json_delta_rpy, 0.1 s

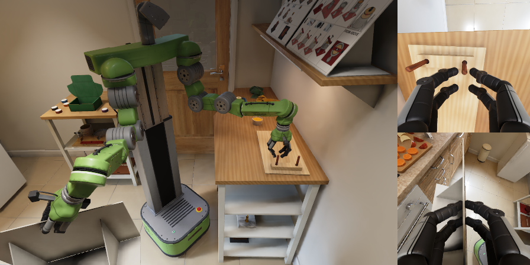R 363 -625 1123, -44 -53 -72, -87 45 20, 0, tips 18 -6 145, 18 8 145, -18 8 146, -18 -5 146. L 593 304 954, 0 0 -100, -76 -65 0, 20, tips 19 18 146, 18 -18 147, -18 -18 147, -18 18 146. Base. Camera 947 -553 1662, -62 56 -55, 70 72 -5

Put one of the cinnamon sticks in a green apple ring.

{"left": {"position": {"x": 0.1, "y": -0.1, "z": -1.8}, "grip": 0.15}}
